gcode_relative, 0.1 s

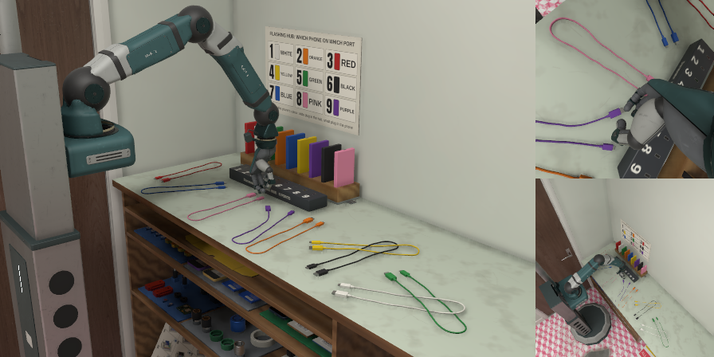R 576 -51 57, -6 -60 -80, 4 80 -60, 10, tips 17 29 107, 18 65 108, 6 43 74. Base. Camera -550 -1573 732, 56 76 -32, 80 -60 -1

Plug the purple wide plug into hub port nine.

G91 G1 X0.2 Y1.7 Z-0.2 A0.9 B1.6 C3.8 S10.6
